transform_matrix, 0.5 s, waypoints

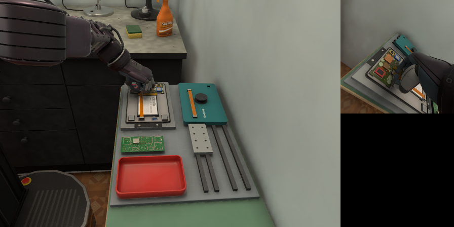R 513 -25 905, 3 0 -100, 100 0 3, 0, tips 14 30 90, 16 46 92, 6 37 56, -8 34 51, -18 33 45. Base. Camera 520 -646 1317, 10 78 -61, 99 -9 5
matrix: -0.001 1.000 0.031 0.513 1.000 0.001 -0.001 -0.025 -0.001 0.031 -1.000 0.905; gripper: 0.000; thumb: 0.014 0.030 0.090; index: 0.016 0.046 0.092; middle: 0.006 0.037 0.056; ring: -0.008 0.034 0.051; little: -0.018 0.033 0.045
base: 0.000 0.000 0.000

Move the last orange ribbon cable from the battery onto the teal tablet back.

matrix: -0.001 0.999 0.032 0.512 1.000 0.001 0.006 -0.025 0.006 0.032 -0.999 0.911; thumb: 0.015 0.033 0.088; index: 0.016 0.042 0.089; middle: 0.006 0.038 0.056; ring: -0.009 0.034 0.050; little: -0.018 0.034 0.045
